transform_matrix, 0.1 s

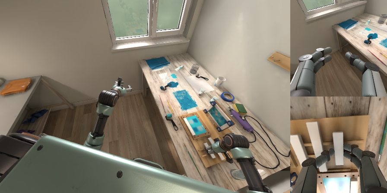R 347 -384 40, 0 0 -100, -49 87 0, 22, tips 0 -19 146, 12 20 147, -12 20 147. L 559 273 295, 87 5 -49, -3 -99 -17, 34, tips 0 26 145, 12 -25 146, -12 -25 146. Base. Head 14 52. Camera 124 19 787, 60 15 -79, 24 -97 0
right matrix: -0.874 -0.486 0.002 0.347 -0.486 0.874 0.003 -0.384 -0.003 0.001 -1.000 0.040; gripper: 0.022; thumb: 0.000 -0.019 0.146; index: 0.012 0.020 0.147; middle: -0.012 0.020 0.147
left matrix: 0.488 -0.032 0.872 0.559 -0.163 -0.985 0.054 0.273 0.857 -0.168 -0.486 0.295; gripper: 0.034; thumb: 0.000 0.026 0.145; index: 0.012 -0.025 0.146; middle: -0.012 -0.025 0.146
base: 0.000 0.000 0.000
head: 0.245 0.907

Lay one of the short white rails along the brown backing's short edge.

right matrix: -0.874 -0.485 0.003 0.346 -0.485 0.874 -0.003 -0.386 -0.001 -0.004 -1.000 0.037; gripper: 0.004; thumb: 0.000 0.003 0.135; index: 0.012 0.002 0.140; middle: -0.012 0.002 0.140
left matrix: 0.489 -0.032 0.872 0.559 -0.163 -0.985 0.055 0.272 0.857 -0.169 -0.487 0.295; middle: -0.012 -0.025 0.147
